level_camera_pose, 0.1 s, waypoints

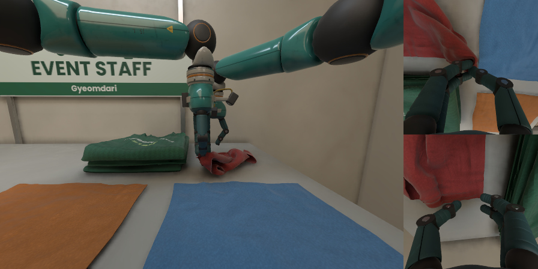R 34 99 496, -6 99 13, -100 -6 -1, 34, tips 0 -26 145, 12 25 147, -12 26 147. L 3 84 310, 4 100 1, 1 1 -100, 0, tips 0 4 142, 12 -4 145, -12 -3 144. Base. Head 0 9. Camera 960, 0 15 99, 100 0 0
R509525374494599513400494499034t500500500i500500500m500500500 L501521327504600501501501400000t500500500i500500500m500500500 B500500500 E500500

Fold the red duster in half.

R508531374494599514400494500035 L501521328505600502501502400001t500484490i500516492m500514493 E499500
